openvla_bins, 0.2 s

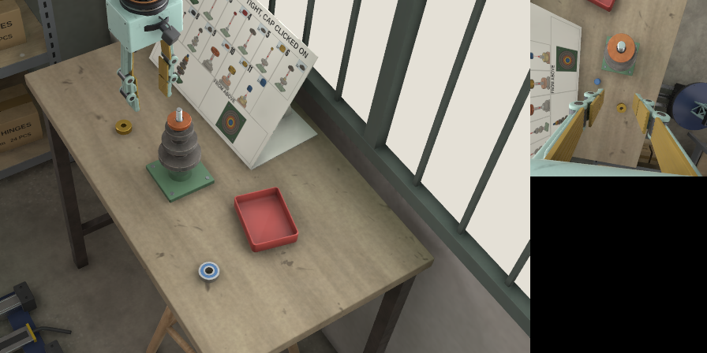R -238 -175 1653, -8 62 78, -80 44 -42, 63. Camera 1379, 7 -62 -78

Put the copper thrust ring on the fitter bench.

152 137 101 128 128 128 91
